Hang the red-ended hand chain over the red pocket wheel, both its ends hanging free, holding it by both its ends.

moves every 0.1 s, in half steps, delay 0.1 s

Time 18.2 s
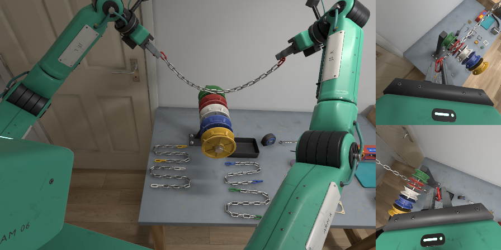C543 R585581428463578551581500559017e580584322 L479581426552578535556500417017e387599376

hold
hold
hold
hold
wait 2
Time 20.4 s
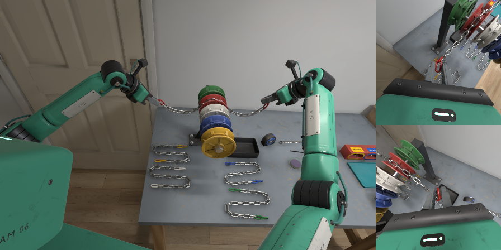C543 R584631425455574549574500568017e587620312 L476635424555575536556500417017e371634365

R484576497503490503500e482540502 L515586499503500497500
R480576499503490503500e482538502 L519588500503502497500
R476574498503490503500 L525586498503502497500
R471572497503490503500 L531582497503502497500
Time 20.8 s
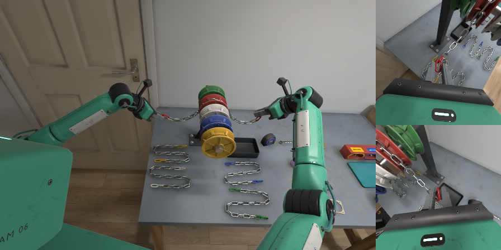C543 R580649425449572547568500573017e584630311 L481655424557573537555500416017e372645360

R467568497503490501500 L540578498501502496500
R459562498503490501500 L549572500501500496500
R450552497503490503500 L555562499503500497500
R443548495501490504500 L561554499503502497500
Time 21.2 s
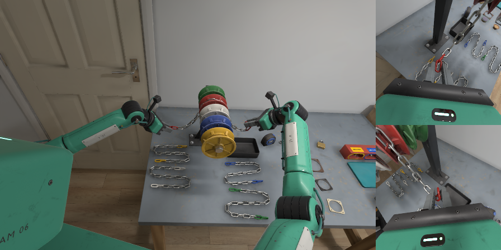C543 R571663425444570544562500578017e580637310 L491672424559572537554500416017e380652357

R441540496501490504500 L566546500503502497500
R440536498503490503500 L568542499503500497500
R446532496503490501500 L563536499503500497500
R450526497501492502500 L555530499
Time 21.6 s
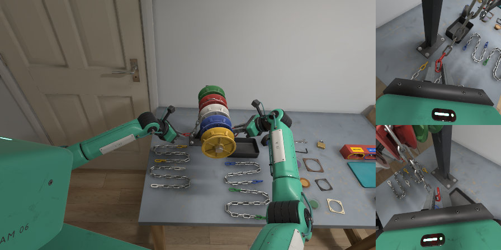C543 R559672425439568541556500583017e576643310 L506682424561570538553500415017e393656356

R463518496501496502500 L538520499
R475512496501496502500 L523512498501500497500
R488504496500498500500 L512504498
L502500499
